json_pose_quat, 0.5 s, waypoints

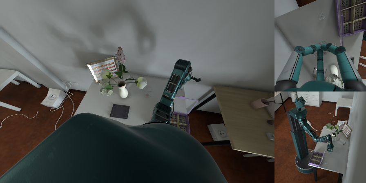R 585 52 243, 1 -3 -100, -94 33 -2, 3, tips 0 -10 150, 9 5 150, -9 5 150. Base. Head 38 58. Camera 84 42 809, 42 33 -85, 62 -79 0
{"arm": {"position": [0.585, 0.052, 0.243], "rotation": [0.003, 0.579, -0.816, 0.015], "gripper": 0.003, "thumb": [0.000, -0.010, 0.150], "index": [0.009, 0.005, 0.150], "middle": [-0.009, 0.005, 0.150]}, "base": [0.000, 0.000, 0.000], "head": [0.665, 1.013]}

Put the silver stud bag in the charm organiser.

{"arm": {"position": [0.532, -0.037, 0.289], "rotation": [0.010, 0.439, -0.897, 0.043], "gripper": 0.001, "thumb": [0.000, -0.010, 0.151], "index": [0.007, 0.004, 0.150], "middle": [-0.008, 0.005, 0.150]}}
